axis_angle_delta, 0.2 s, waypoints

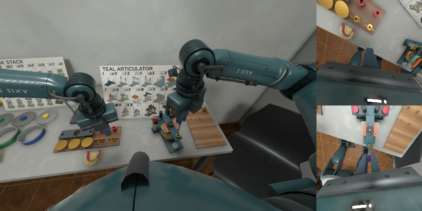R 336 -122 223, -1 0 -100, 50 -86 0, 11. L 365 147 152, 0 0 -100, 27 -96 0, 0. Base. Head -8 46. Camera 109 -11 539, 69 -10 -72, -14 -99 0

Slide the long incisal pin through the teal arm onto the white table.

right position: 0.0 0.0 -0.6; rotation: -0.97 0.22 0.05 0.5; gripper: 0.0
left position: 0.0 0.0 0.0
base: 0.0 0.0 0.0
